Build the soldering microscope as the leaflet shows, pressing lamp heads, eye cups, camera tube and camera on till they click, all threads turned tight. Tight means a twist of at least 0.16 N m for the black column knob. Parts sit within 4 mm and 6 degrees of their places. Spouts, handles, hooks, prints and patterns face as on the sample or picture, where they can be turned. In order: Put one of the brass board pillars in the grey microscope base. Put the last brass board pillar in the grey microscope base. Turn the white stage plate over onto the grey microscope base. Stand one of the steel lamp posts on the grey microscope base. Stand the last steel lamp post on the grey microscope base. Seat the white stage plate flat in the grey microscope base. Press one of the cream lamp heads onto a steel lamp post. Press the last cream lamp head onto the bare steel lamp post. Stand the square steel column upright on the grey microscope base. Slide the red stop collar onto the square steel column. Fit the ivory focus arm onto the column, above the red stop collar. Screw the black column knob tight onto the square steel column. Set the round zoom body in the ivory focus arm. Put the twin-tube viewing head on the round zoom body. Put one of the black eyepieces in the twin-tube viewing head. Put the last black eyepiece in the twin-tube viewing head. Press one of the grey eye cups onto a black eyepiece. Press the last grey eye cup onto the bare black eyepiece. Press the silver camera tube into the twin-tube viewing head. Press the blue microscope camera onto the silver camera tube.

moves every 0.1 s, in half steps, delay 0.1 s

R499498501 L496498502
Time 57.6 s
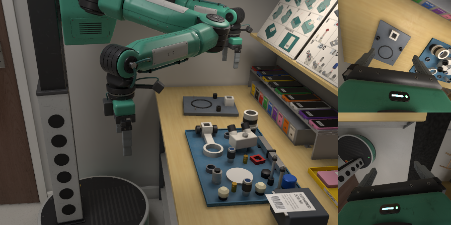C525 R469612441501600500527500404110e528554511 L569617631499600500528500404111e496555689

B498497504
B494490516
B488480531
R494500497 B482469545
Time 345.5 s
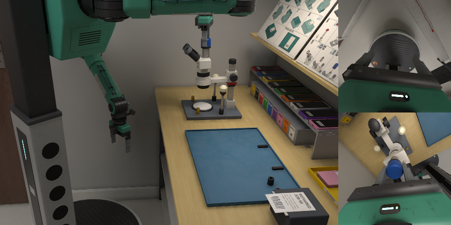C525 R539592625506600502472503404043e553532533 L440714603500600500568501427111e396608666

R504544498
R503500500
hold
hold
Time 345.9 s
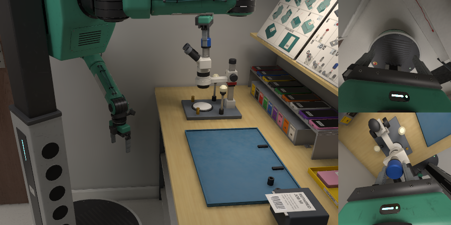C525 R539592625506600501472502404043e553532533 L441715603499600500568501427111e396608666

R497504497
hold
hold
hold
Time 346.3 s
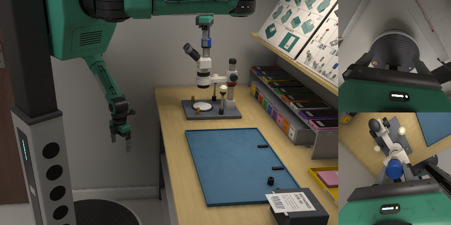C525 R539592625506600501472502404043e554532533 L441714603499600500568501427111e396608666

R499498499500500500500
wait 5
R497496500
hold
R497498500500500500512
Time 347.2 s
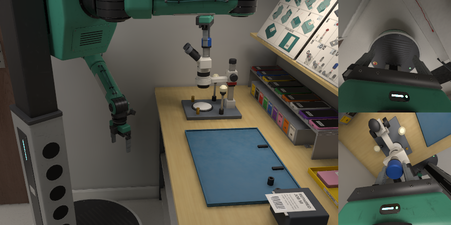C525 R539591625505600501473502404043e554532533 L441714603499600500568501427111e396608666

hold
hold
hold
R497496497
R497484497
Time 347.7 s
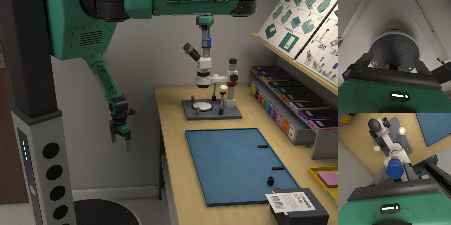C525 R539591625505600501473502404055e554532533 L441714603499600500568501427111e395608666

R496470499
R494452497
R493438493
R492438473
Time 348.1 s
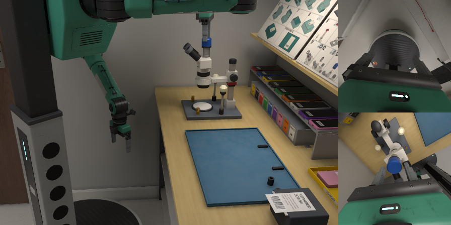C525 R539584624505600501473502404055e554529533 L441714603499600500568501427111e395608666

R490450449
R491466420e507484432 L499500499
R492482396e506492406
R493492383e501498391
